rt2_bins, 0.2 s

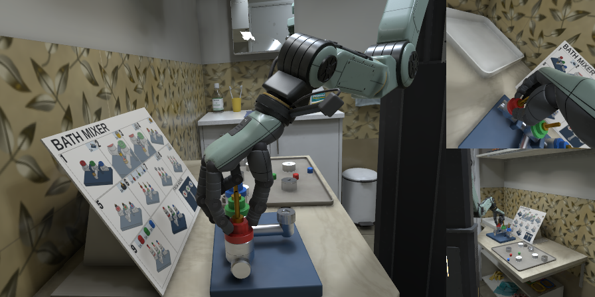R 749 -135 118, 0 0 -100, 75 -66 0, 22, tips 19 36 148, 31 76 150, 7 77 150, -13 52 68. Base. Camera 1104 140 337, -75 -62 -23, -63 78 -7

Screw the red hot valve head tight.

0 128 128 128 128 128 78 239 128 128 128 128 128 128 128 128 128 128 128 128 128 128 128
